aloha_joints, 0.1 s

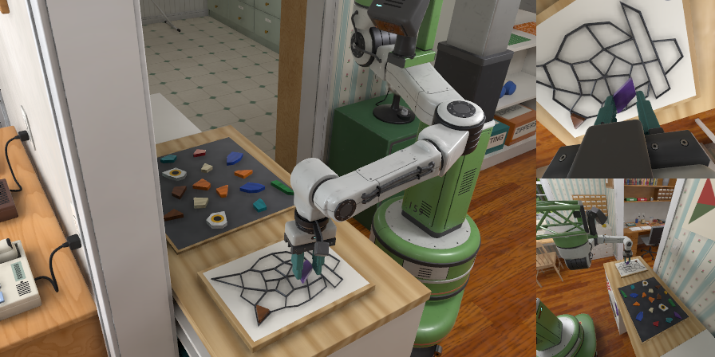R joints -81 82 98 83 -82 -81 100, 748 307 68, 0 0 -100, -97 23 0, 35. Torso joints 447. Base. Camera 1259 920 818, -46 -70 -55, -84 54 3
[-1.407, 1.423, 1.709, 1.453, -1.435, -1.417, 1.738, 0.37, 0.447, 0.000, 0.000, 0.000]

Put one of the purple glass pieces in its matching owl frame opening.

[-1.442, 1.413, 1.721, 1.424, -1.431, -1.400, 2.035, 0.31, 0.447, 0.000, 0.000, 0.000]
